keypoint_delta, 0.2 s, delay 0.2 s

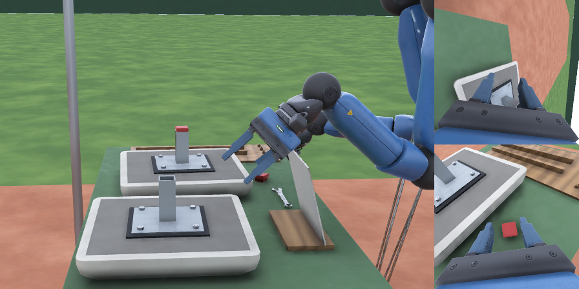R 160 514 1816, -64 64 42, 54 0 84, 56. L 46 330 1114, -73 65 -21, -68 -69 26, 52. Base. Camera 587, 0 25 97, 100 -1 0

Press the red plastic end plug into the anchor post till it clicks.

R500507499497500497502499505 L500500500 B500500500
